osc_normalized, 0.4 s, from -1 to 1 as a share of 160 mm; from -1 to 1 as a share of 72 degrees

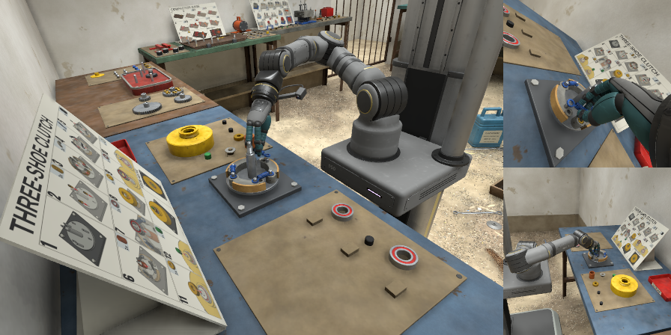R 437 -27 69, 19 14 -97, 82 52 23, 7, tips 13 32 104, 20 50 106, 6 52 105. Base. Camera 731 495 405, -39 -75 -54, -86 51 -8

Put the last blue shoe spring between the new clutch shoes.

[-0.001, -0.002, -0.064, 0.020, -0.011, -0.015, 1.00, 0.000, 0.000, 0.000, 0.000, 0.000, 0.000, 0.000, 0.000, 0.000, 0.000, 0.000, 0.000]
